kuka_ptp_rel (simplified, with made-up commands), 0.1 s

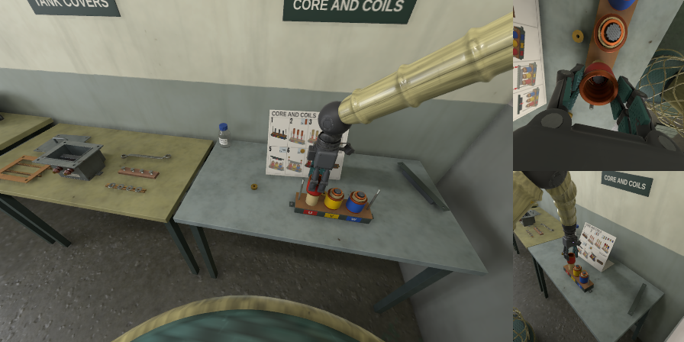R joints 140 21 32 118 -51 -46 -34, 637 -101 150, 0 1 -100, -100 1 0, 55. Torso joints 476. Base. Camera 132 14 641, 72 13 -68, 18 -98 0

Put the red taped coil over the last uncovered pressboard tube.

PTP_REL {A1 -0.56, A2 -0.40, A3 -0.51, A4 0.21, A5 -0.54, A6 1.07, A7 0.39}
GRIP(50.3)
